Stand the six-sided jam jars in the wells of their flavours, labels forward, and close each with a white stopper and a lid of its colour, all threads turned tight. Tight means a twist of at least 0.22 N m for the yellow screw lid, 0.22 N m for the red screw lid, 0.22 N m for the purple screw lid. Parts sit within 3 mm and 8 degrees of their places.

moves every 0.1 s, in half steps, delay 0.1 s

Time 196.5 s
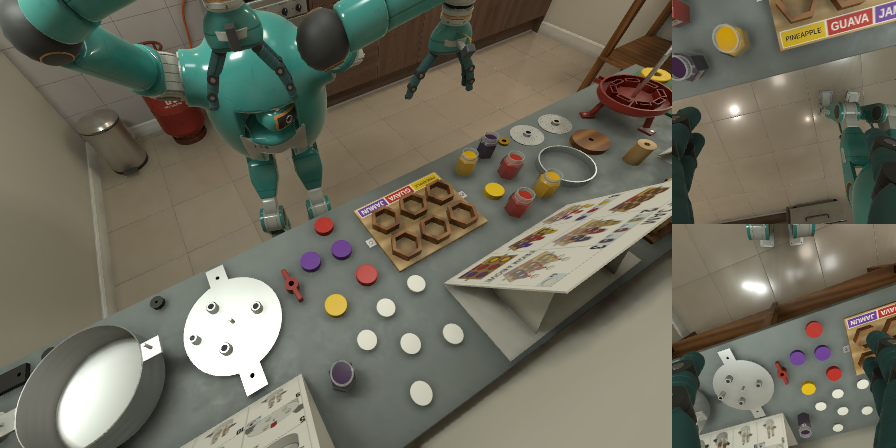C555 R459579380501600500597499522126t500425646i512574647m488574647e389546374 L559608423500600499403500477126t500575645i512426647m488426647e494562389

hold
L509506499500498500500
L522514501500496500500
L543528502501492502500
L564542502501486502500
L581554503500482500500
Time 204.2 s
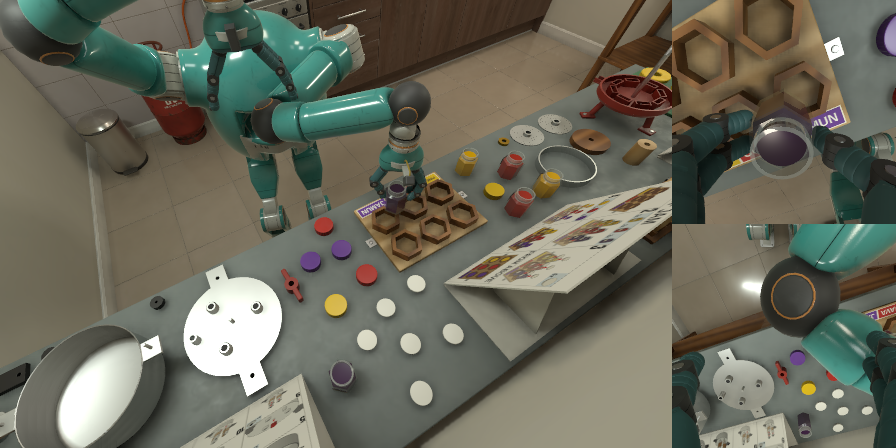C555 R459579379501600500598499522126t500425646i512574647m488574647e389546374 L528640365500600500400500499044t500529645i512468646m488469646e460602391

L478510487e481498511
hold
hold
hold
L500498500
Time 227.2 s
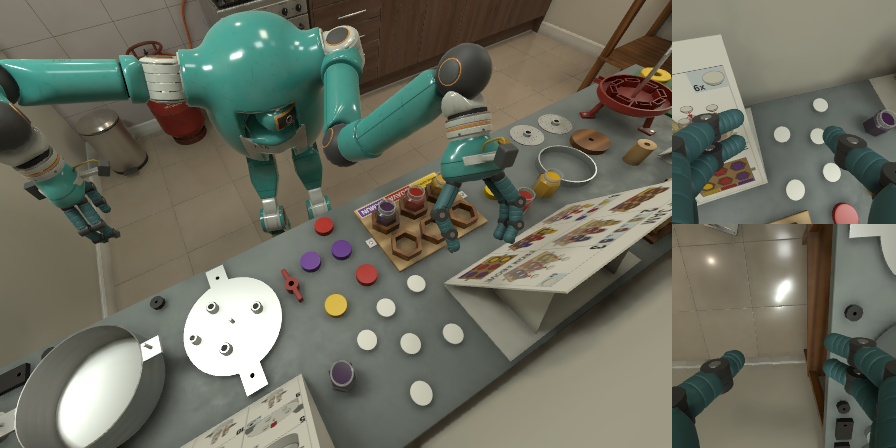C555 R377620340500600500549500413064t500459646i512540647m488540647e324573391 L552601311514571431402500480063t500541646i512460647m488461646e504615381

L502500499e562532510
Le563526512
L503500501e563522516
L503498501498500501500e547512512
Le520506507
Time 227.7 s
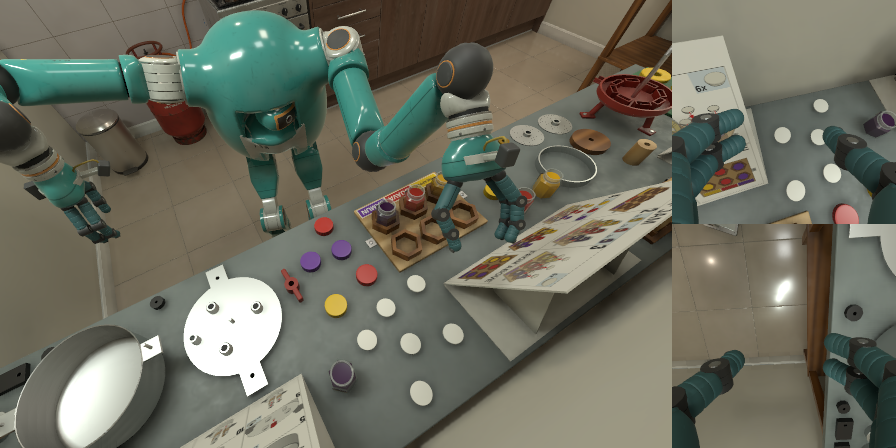C555 R377620340500600500549500413064t500459646i512540647m488540647e324573391 L552602311514571431402500480063t500541646i512460647m488461646e519621384

hold
L498498501500500500500
hold
L500498500
L499496498
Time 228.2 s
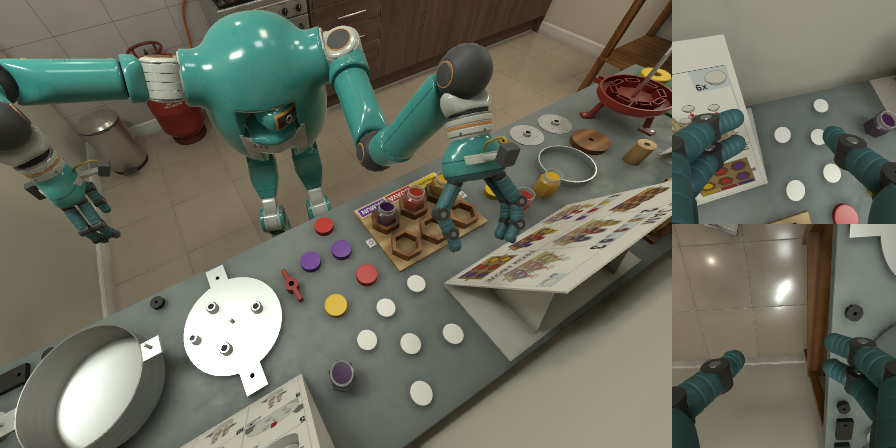C555 R377620340500600500549500413064t500459646i512540647m488540647e324573391 L552601311514571431402500480063t500541646i512460647m488461646e520621384

L495488496496502498500
L488474495494506494500e512494500
L478462494493510492500e519488500
L472452496494514490500e523482503
L464444494492518486500e523476503
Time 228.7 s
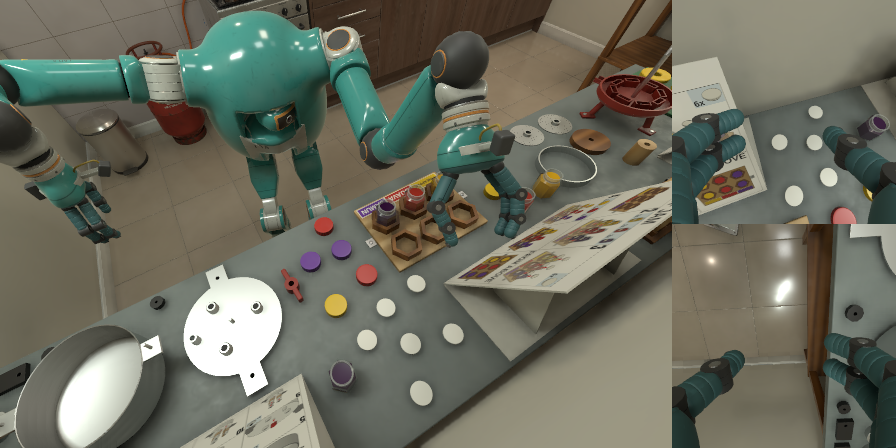C555 R377620340500600500549500413064t500459646i512540647m488540647e325573391 L547593310512567427401505487063t500541646i512460647m488461646e523619384

L455442494491520485500e527474503
L445444498492522482500e531472505
L440450501495526480500e535468507
L435458504499528479500e538464510
L432476507504528479500e539464512
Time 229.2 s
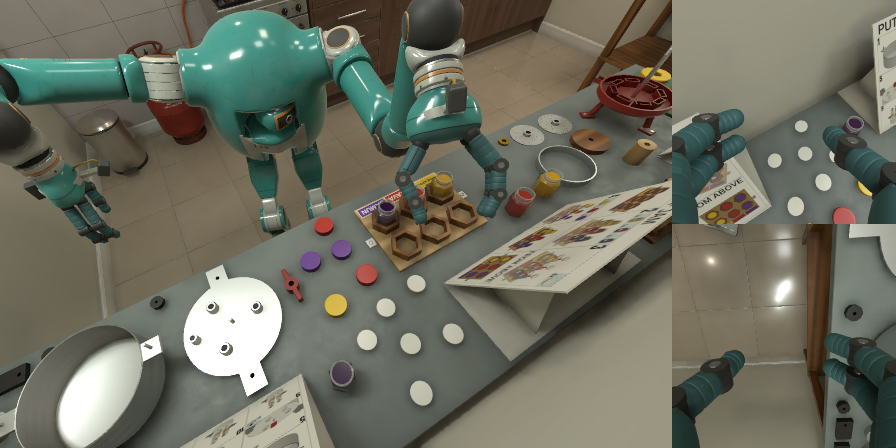C555 R377620340500600500549500413064t500459646i512540647m488540647e324573391 L530579309507562422404524511063t500541646i512460647m488461646e531610386

L433492512508530479500e541462515
L437510516514528480500e543462518
L447528520521526481500e543462521
L459546524527524482500e542462524
L472558531531520486500e541464527
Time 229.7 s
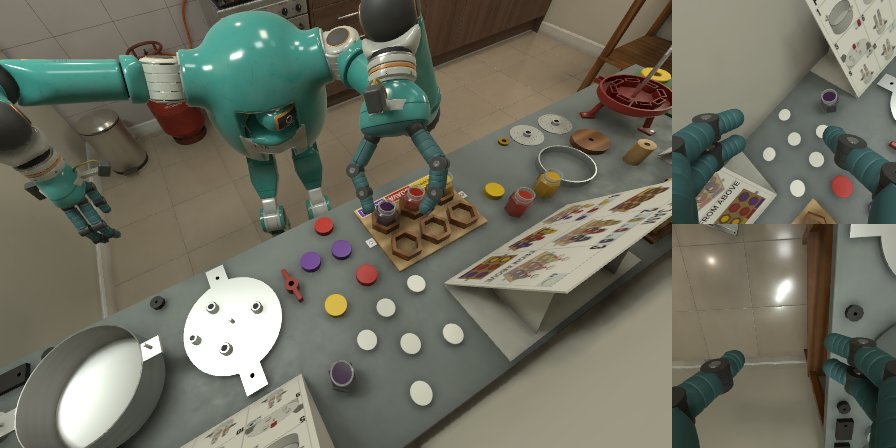C555 R377620340500600500549500413064t500459646i512540647m488540647e324573391 L516587315502575434415536539063t500541646i512460647m488461646e543600391

L487570538535514489500e543464530
L500576544537510492500e542468531
L510576548539506495500e537470531
L519574552540504497500e536470534
L524572553539500500500e533476532
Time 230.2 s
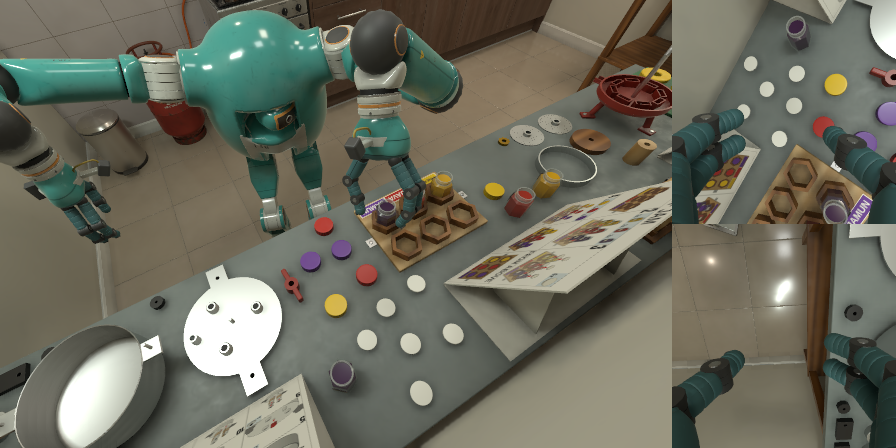C555 R377620340500600500549500413064t500459646i512540647m488540647e324573391 L517606328504592461420526554063t500541646i512460647m488461646e554591400

L527566554537496504500e529480529
L529554553534494503500e526482529
L528546551531492505500e522484526
Re500502500 L524540544526492505500e519488521
L519530535521494504500e513488518
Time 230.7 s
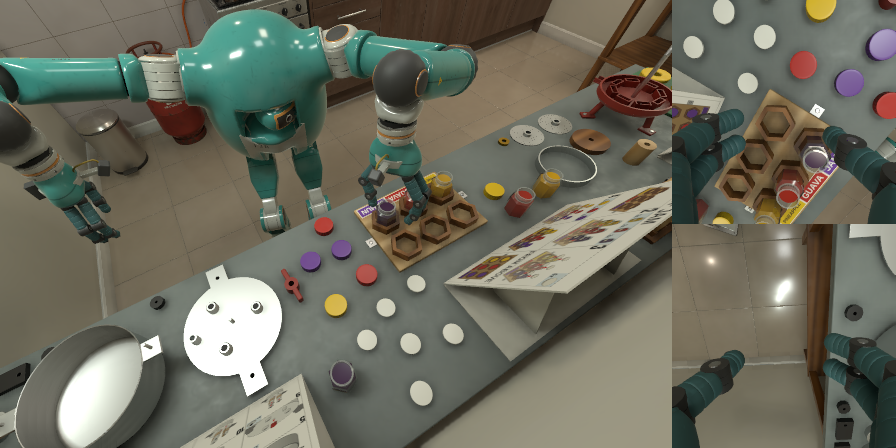C555 R377620340500600500549500413064t500459646i512540647m488540647e324573391 L524620343502600490416507554063t500541646i512460647m488461646e560587407

L515524529518494503500e510496513
L509510520511496503500e506492510
L506508510505498501500
hold
hold
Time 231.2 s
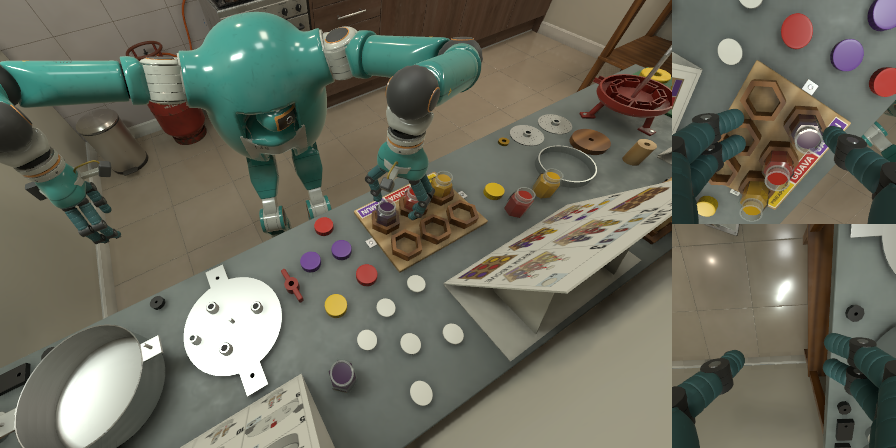C555 R377620340500600500549500413064t500459646i512540647m488540647e325574391 L527624348500600500415500552063t500541646i512460647m488461646e562586410

hold
hold
B503500505
B511500516
B520501530
B528502543
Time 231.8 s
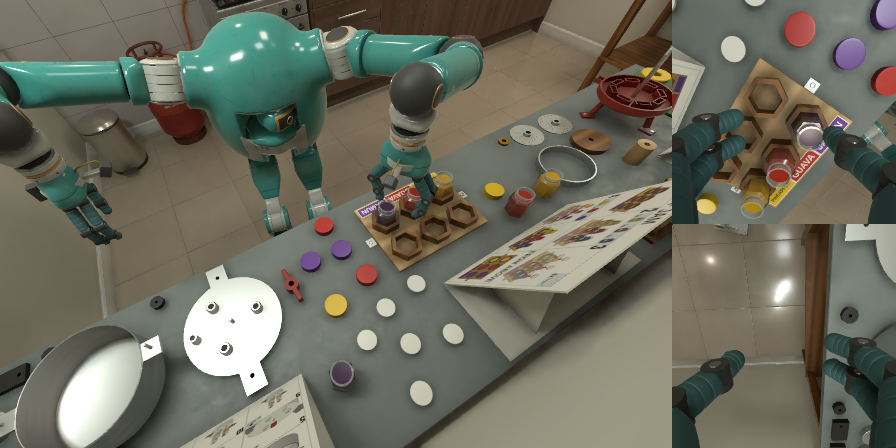C555 R384620333500600500553500415064t500459646i512540647m488540647e329574381 L533623348500600499412500548063t500541646i512460647m488461646e566586411

B535502554
B541503562
B545503569
B547504573
B548504575
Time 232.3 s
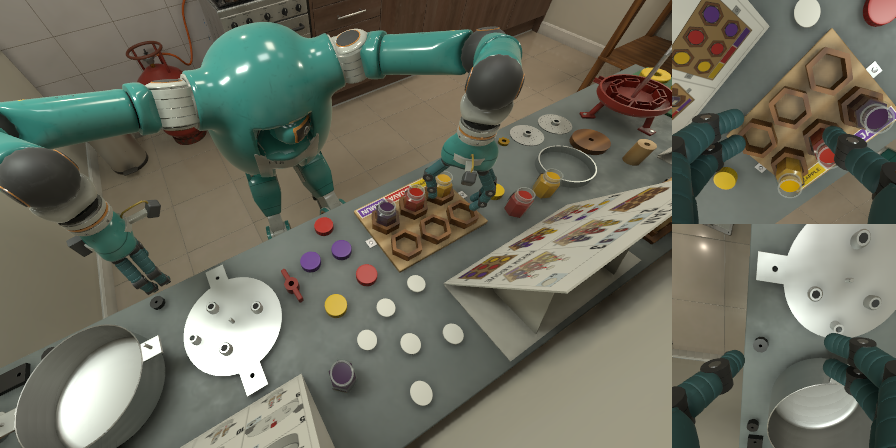C555 R421620305500600500570500428064t500459646i512540647m488540647e362574337 L563624352500600500404500528063t500541646i512460647m488461646e584586422

B548504574
B545504570
B541503564
B536502556
B530502546
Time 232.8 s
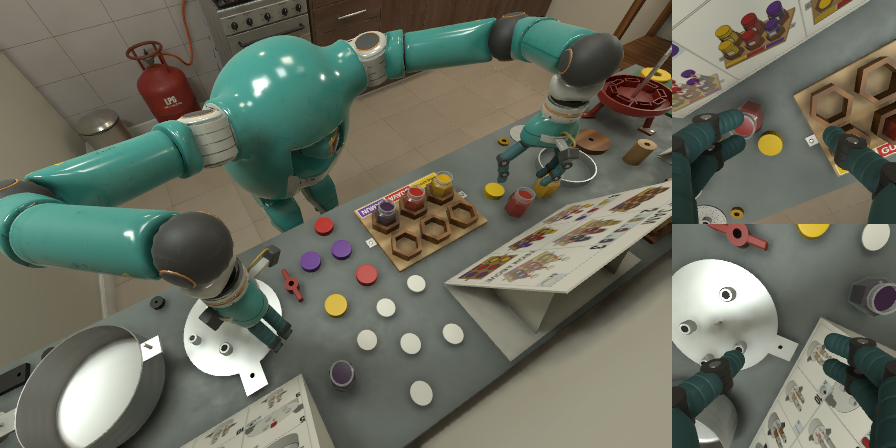C555 R478620282500600500587500451064t500459646i512540647m488540647e406574299 L602624367500600500400500500063t500541646i512460647m488461646e600586438

B522501534
B513500520
B505500508
hold
hold
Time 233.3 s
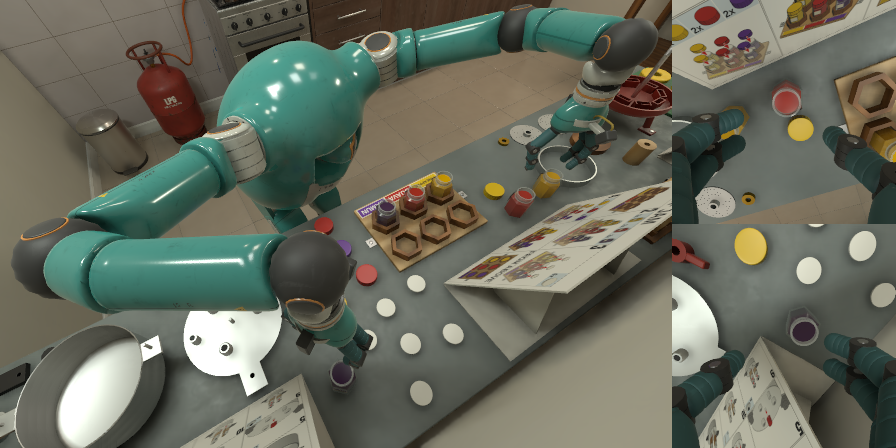C555 R492620279500600500590500457064t500459646i512540647m488540647e420574291 L610624372500600500400500493063t500541646i512460647m488461646e604586443

hold
hold
R504516491500508500500 L506504503500512500500
R507536484500516500500 L515508510502528499500
R513558474500526500500 L530518515502550499500
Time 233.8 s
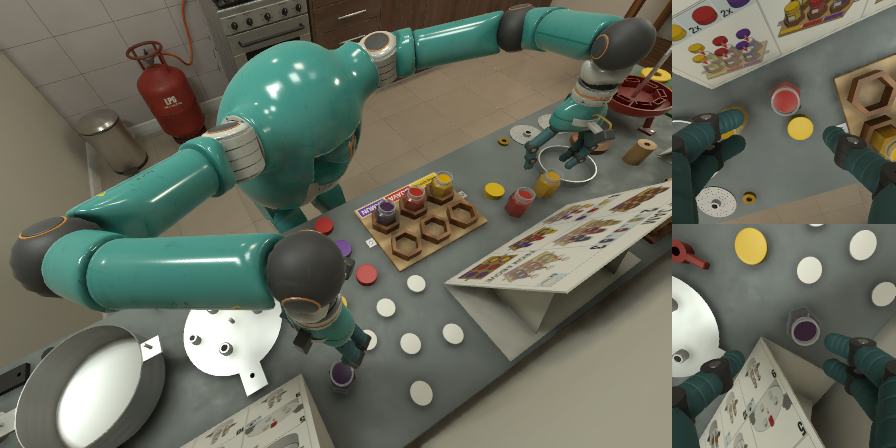C555 R493622278500600500588500453064t500459646i512540647m488540647e421575291 L611624373500600500400500500063t500541646i512460647m488461646e604586444

R516572465500532500500 L540524521502568499500
R514564469500528500500 L546528524502582499500
R511546479499520498500 L548530525502592496500
R506522490 L551530528502594496500
R501506497 L551530528502594496500e502508520
